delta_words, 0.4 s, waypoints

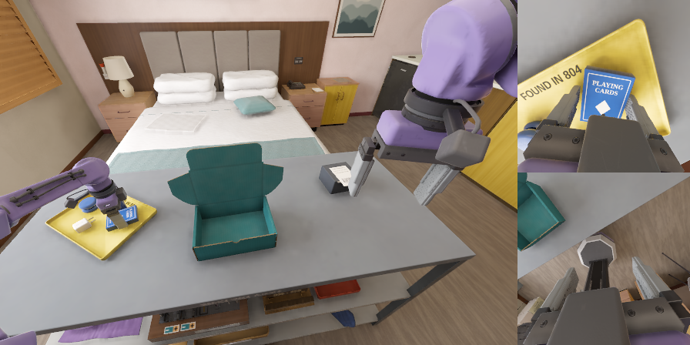R 210 227 228, 0 100 0, 98 0 -18, 94. L -497 580 450, 0 100 0, 47 0 -88, 78. Base. Camera 1422, 0 64 77, 100 0 0

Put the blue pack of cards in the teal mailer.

R right 0 L right 0 tipaway 0 close 6 B500500500
